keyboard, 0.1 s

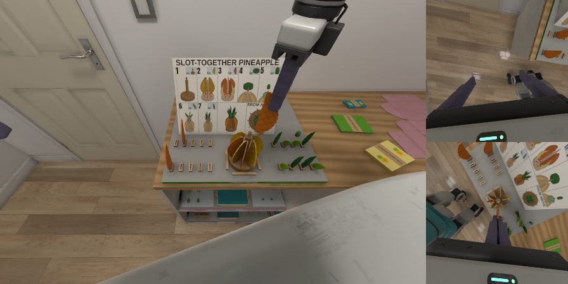R 146 224 285, -1 100 1, 60 0 80, 2. L -452 201 162, 0 100 0, 95 0 31, 128. Base. Head -18 52. Camera 532, 0 79 61, 100 0 0

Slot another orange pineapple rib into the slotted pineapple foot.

R> d1 f22 x2
